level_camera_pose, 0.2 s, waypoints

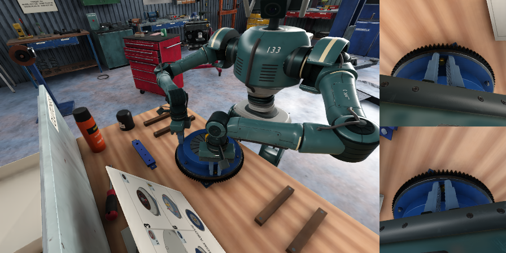R -62 505 570, 1 100 0, 19 0 98, 10. L 65 508 398, 0 100 -1, -99 0 13, 16. Base. Camera 593, -3 60 80, 100 5 0
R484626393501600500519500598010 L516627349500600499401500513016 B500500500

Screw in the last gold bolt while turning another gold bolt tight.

R485626393501600500560499580000 L517627349499600499406499467025
